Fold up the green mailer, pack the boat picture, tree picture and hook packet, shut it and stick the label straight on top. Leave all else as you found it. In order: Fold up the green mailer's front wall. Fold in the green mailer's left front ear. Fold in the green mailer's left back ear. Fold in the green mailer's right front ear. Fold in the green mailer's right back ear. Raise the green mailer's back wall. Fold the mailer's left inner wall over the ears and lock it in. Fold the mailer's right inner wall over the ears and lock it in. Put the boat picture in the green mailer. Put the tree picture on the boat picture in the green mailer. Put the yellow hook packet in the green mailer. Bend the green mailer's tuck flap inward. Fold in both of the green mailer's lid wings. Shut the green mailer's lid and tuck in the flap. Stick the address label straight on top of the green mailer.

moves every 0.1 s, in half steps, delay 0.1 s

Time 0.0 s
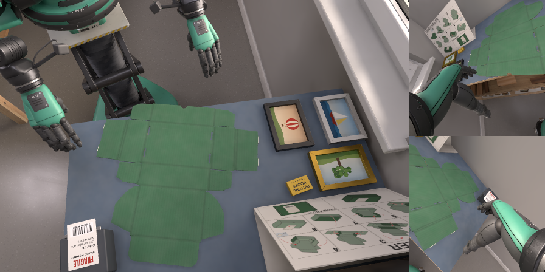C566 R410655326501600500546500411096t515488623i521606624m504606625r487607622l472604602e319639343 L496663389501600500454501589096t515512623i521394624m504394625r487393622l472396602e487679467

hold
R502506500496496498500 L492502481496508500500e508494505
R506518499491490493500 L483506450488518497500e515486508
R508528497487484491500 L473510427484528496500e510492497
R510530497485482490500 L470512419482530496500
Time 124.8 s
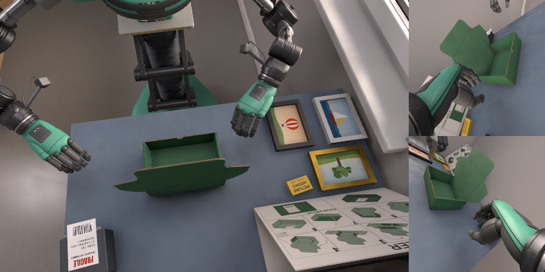C566 R417663307527594481579467448029t515525624i521569625m504569625r488570621l472572609e341643397 L528663332496595470564526572030t515475624i521430625m504431625r488430621l472428609e565663434

R500500500 L545498513506462505500
L547500511508462505500
L547500511507460507500
L545498511507460507500
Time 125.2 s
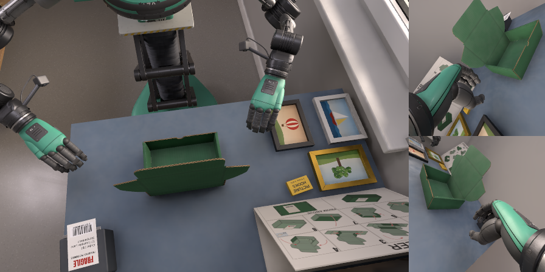C566 R415663308528594480576466445029t515525624i521569625m504569625r488570621l472572609e339642399 L538662335501596472539526588030t515475624i521430625m504431625r488430621l472428609e568662440

L545500511508462505500
L547500509510462505500
L547500509510462505500
L547498509508460505500
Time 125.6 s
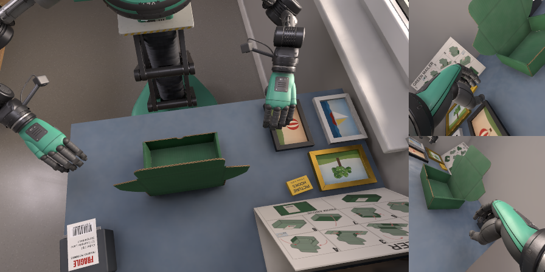C566 R415663308528594480576466445029t515525624i521569625m504569625r488570621l472572609e339642399 L547662337503597478512522597030t515475624i521430625m504431625r488430621l472428609e569661443

L547500511508462505500
L547500511508462505500
L547500511507462507500
L543500508507464507500
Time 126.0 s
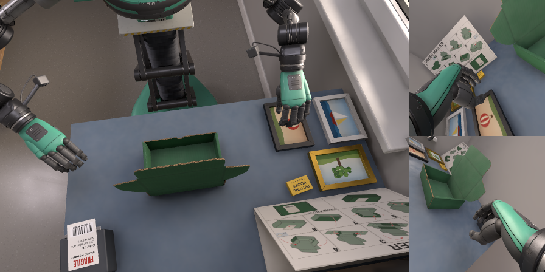C566 R415663308528594480576466445029t515525624i521569625m504569625r488570621l472572609e339642399 L557662339504599483485517597030t515475624i521430625m504431625r488430621l472428609e570660444

L527498507506476503500
L510498503
hold
L500500500500500500500
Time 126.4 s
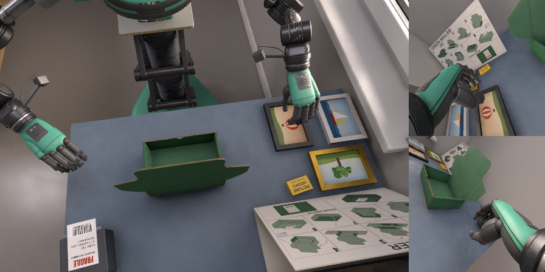C566 R415663308527594480576466445029t515525624i521569625m504569625r488570621l472572609e339642399 L561662340504599487471514595030t515475624i521430625m504431625r488430621l472428609e570659443

L500500500
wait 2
R498500502 L498498502
hold
L498498502
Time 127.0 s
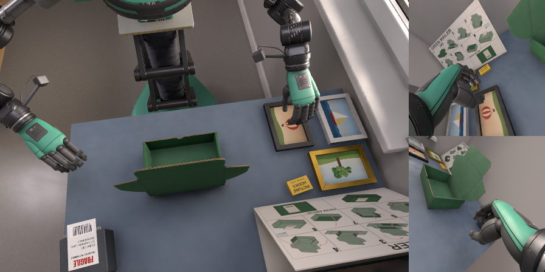C566 R414663308527594480576466445029t515525624i521569625m504569625r488570621l472572609e339642399 L561662340504599487471514595030t515475624i521430625m504431625r488430621l472428609e570659443

R500498500
hold
hold
Le492510495
Le477530486
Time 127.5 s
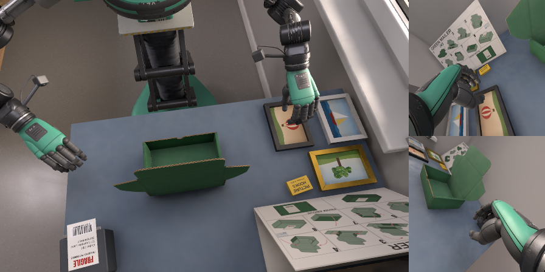C566 R414663308527594480576466445029t515525624i521569625m504569625r488570621l472572609e339642400 L561662340504599487471514595030t515475624i521430625m504431625r488430621l472428609e570659443

L502500502e462546476
Le455552471
Le451548469
L500500500e453540471
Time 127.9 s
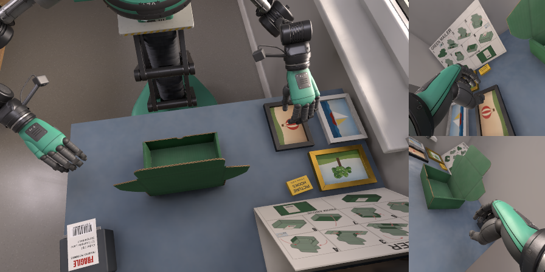C566 R414663308527594480576466445029t515525624i521569625m504569625r488570621l472572609e339642400 L561662340504599486471514595030t515475624i521430625m504431625r488430621l472428609e564667439

Le470522481
hold
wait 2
Lt500501501i500498501
Lt499509502i500489502m500494501r500505498l500501500
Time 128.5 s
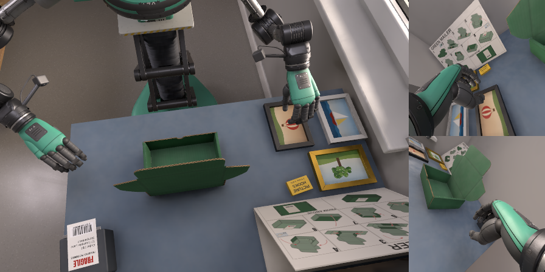C566 R414663308527594480576466445029t515525624i521569625m504569625r488570621l472572609e339642400 L561662340504599487471514595030t515475624i521430625m504431625r488430621l472428609e557672435

Lt499521502i501479502m501482502r501521485l503514495
Lt500530499i502470499m502471501r502527468l507530479
Lt501527497m502470499r502523454l507530462
Lt501517497i501486497r501507464l504516461
